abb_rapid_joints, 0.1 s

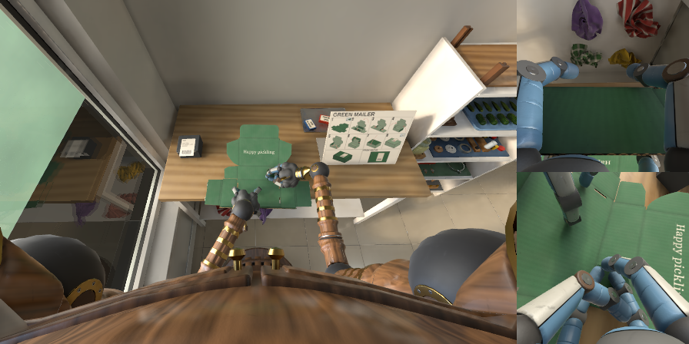R joints -20 -6 21 94 48 -76 11, 563 -69 898, 25 70 -67, 94 -33 0, 0, tips 0 35 121, 11 0 179, 2 23 178, -10 0 179. L joints -9 -20 -19 107 -20 -63 -15, 458 51 851, 47 -1 -88, -61 72 -33, 100, tips 0 59 178, 60 0 179, 1 -60 179, -59 0 178. Torso joints 611. Base. Head -1 62. Camera 96 -1 1836, 47 -1 -88, -2 -100 0
T_ROB_R: MoveAbsJ [-19.5,-5.5,20.7,93.8,48.4,-75.6,11.4], vmax, fine, tool0;
T_ROB_R: g_MoveTo 0.0;
T_ROB_R: Set_thumb [0.0,34.7,121.5];
T_ROB_R: Set_index [10.6,-0.3,178.9];
T_ROB_R: Set_middle [2.4,23.5,178.5];
T_ROB_R: Set_ring [-9.5,-0.4,178.5];
T_ROB_L: MoveAbsJ [-9.0,-20.5,-19.1,107.4,-20.2,-62.8,-15.4], vmax, fine, tool0;
T_ROB_L: g_MoveTo 100.2;
T_ROB_L: Set_thumb [0.0,59.5,178.4];
T_ROB_L: Set_index [60.0,-0.4,178.6];
T_ROB_L: Set_middle [0.6,-60.3,178.5];
T_ROB_L: Set_ring [-59.3,-0.1,178.5];
Set_torso [610.6];
Set_base [0.0,0.0,0.0];
Set_head [-0.9,61.9];

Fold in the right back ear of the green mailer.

T_ROB_R: MoveAbsJ [-18.6,-7.0,21.7,97.9,49.4,-79.2,11.9], vmax, fine, tool0;
T_ROB_R: Set_thumb [0.0,34.5,121.4];
T_ROB_R: Set_index [10.9,-0.2,178.7];
T_ROB_R: Set_middle [-1.7,26.0,180.4];
T_ROB_R: Set_ring [-9.9,-0.1,179.0];
T_ROB_L: MoveAbsJ [-8.8,-19.5,-19.0,106.1,-18.6,-64.3,-16.2], vmax, fine, tool0;
T_ROB_L: g_MoveTo 97.5;
T_ROB_L: Set_thumb [0.0,59.5,178.3];
T_ROB_L: Set_index [59.7,-0.5,178.6];
T_ROB_L: Set_middle [1.9,-58.3,179.8];
T_ROB_L: Set_ring [-52.1,1.8,178.4];
Set_base [-0.1,0.0,0.0];
Set_head [-0.8,61.9];
